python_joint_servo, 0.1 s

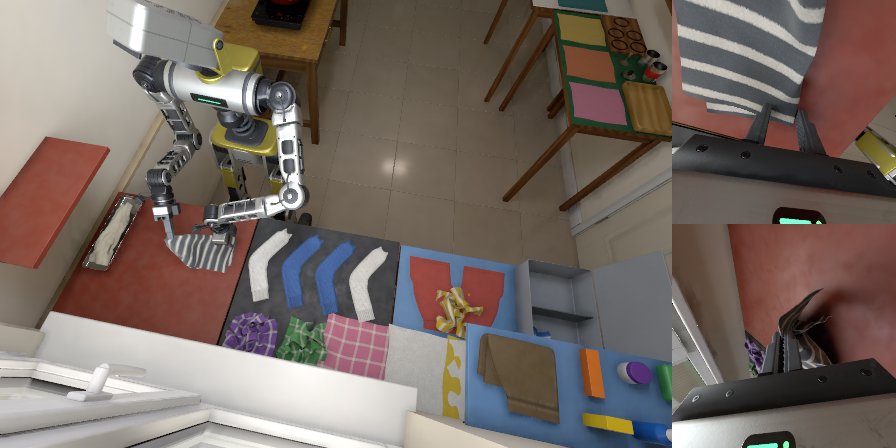R joints -1 -1 -13 119 2 -73 78, 460 -111 901, 67 21 -71, -63 -34 -70, 4. L joints 58 22 -92 90 60 -77 -7, 388 55 796, 0 0 -100, -98 -19 0, 35. Torso joints 478. Base. Camera 781 557 1980, -43 -9 -90, -24 97 2
right.servo_j([-0.024, -0.012, -0.233, 2.073, 0.039, -1.270, 1.355])
right.gripper.move(0.004)
left.servo_j([1.010, 0.382, -1.610, 1.575, 1.040, -1.345, -0.116])
left.gripper.move(0.035)
torso.move(0.478)
base.move(0.000, 0.000, 0.000)

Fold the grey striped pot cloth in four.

right.gripper.move(0.001)
left.servo_j([1.007, 0.380, -1.611, 1.570, 1.038, -1.342, -0.118])
left.gripper.move(0.025)
